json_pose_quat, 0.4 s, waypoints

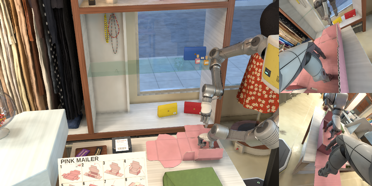R 417 -181 74, 0 0 -100, 43 90 0, 52, tips 11 3 134, 16 95 136, 7 47 81, -11 44 72. L 493 15 18, 1 0 -100, -37 93 0, 40, tips 12 -10 133, 16 -85 135, 6 -47 73, -11 -45 65. Base. Camera 1057 1336 1118, -11 -89 -45, -99 13 -3
{"right": {"position": [0.417, -0.181, 0.074], "rotation": [0.001, -0.223, -0.975, 0.001], "gripper": 0.052, "thumb": [0.011, 0.003, 0.134], "index": [0.016, 0.095, 0.136], "middle": [0.007, 0.047, 0.081], "ring": [-0.011, 0.044, 0.072]}, "left": {"position": [0.493, 0.015, 0.018], "rotation": [0.002, -0.191, 0.982, -0.002], "gripper": 0.040, "thumb": [0.012, -0.010, 0.133], "index": [0.016, -0.085, 0.135], "middle": [0.006, -0.047, 0.073], "ring": [-0.011, -0.045, 0.065]}, "base": [0.000, 0.000, 0.000]}

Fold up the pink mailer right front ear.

{"right": {"position": [0.411, -0.126, 0.062], "rotation": [0.000, -0.223, -0.975, 0.000], "gripper": 0.055, "index": [0.016, 0.101, 0.135], "ring": [-0.011, 0.043, 0.071]}, "left": {"position": [0.492, 0.020, 0.002], "rotation": [0.002, -0.193, 0.981, 0.002], "gripper": 0.025, "thumb": [0.012, -0.020, 0.134], "index": [0.016, -0.079, 0.135], "middle": [0.006, -0.047, 0.071], "ring": [-0.011, -0.046, 0.064]}}
